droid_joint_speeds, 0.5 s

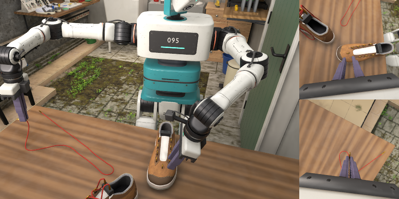R joints 116 76 -117 79 -86 86 82, 448 -560 121, 4 -4 -100, -99 -16 -4, 5. L joints 93 11 -101 48 -60 81 126, 567 38 96, -17 -31 -93, -98 -1 18, 24. Torso joints 319. Base. Camera 1118 31 695, -83 -11 -54, -14 99 1

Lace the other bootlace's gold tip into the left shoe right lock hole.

[0.12, -0.25, 0.01, 0.53, 0.13, -0.11, -0.77, 0.95, 0.00, 0.00, 0.00, 0.00, 0.00, 0.00, 0.00, 0.81, -0.004, 0.000, 0.000, 0.000]
